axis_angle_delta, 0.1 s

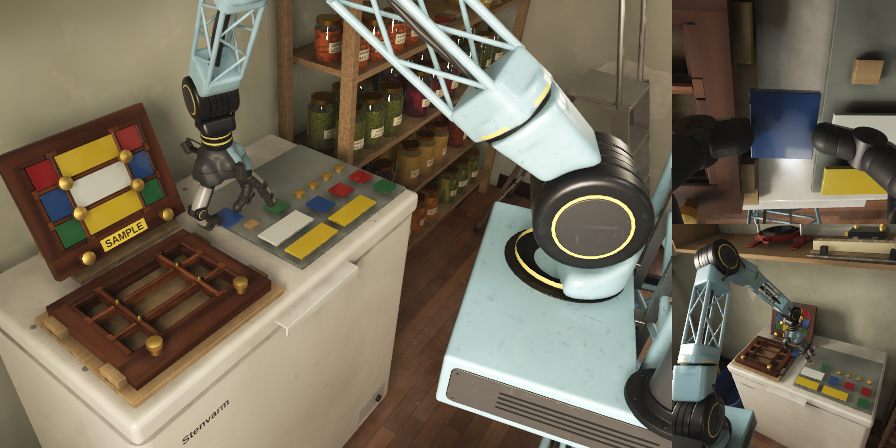R 699 -154 945, -1 -5 -100, -28 -96 5, 39, tips 0 -33 159, 30 95 176, 0 29 161, -30 99 175. Base. Camera 141 690 1649, 28 -76 -58, -93 -37 4

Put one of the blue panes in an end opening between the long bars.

position: 0.3 6.4 -0.6; rotation: 0.97 0.23 0.01 1.1; gripper: 2.4; thumb: 0.0 1.0 -0.5; index: 0.0 0.0 0.0; middle: 0.0 -1.6 -0.7; ring: 0.0 0.0 0.0
base: 0.0 0.0 0.0
